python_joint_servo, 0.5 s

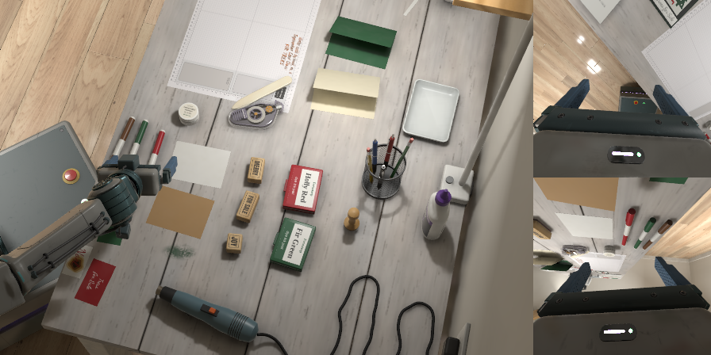R joints -42 49 116 79 -31 113, 313 -328 116, 48 55 -68, -82 57 -11, 110. L joints 44 0 60 0 -104 0, 724 240 197, 0 0 -100, 0 -100 0, 110. Torso joints 876. Camera 142 -1138 1698, 21 37 -90, 86 -50 -1
right.servo_j([-0.738, 0.855, 2.032, 1.385, -0.534, 1.980])
right.gripper.move(0.110)
left.servo_j([0.762, 0.001, 1.045, 0.000, -1.807, -0.001])
left.gripper.move(0.110)
torso.move(0.876)

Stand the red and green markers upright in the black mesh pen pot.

right.servo_j([-0.761, 0.764, 2.043, 1.355, -0.489, 2.115])
left.servo_j([0.762, 0.000, 1.044, -0.001, -1.806, 0.000])
